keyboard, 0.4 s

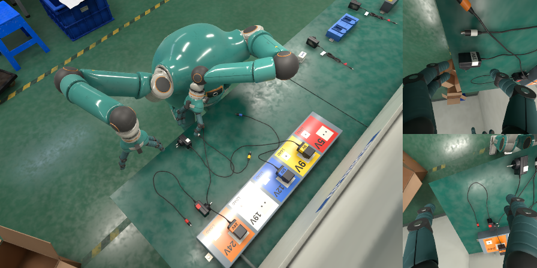R -233 839 402, 0 100 0, 86 0 51, 126, tips 0 -75 146, 12 74 147, -12 74 147. L -81 954 589, -24 87 -43, 68 -16 -71, 75, tips 0 46 145, 12 -45 146, -12 -45 146. Base. Camera 1841, -3 86 50, 100 3 0

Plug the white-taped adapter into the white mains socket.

L> a11 f37 s22
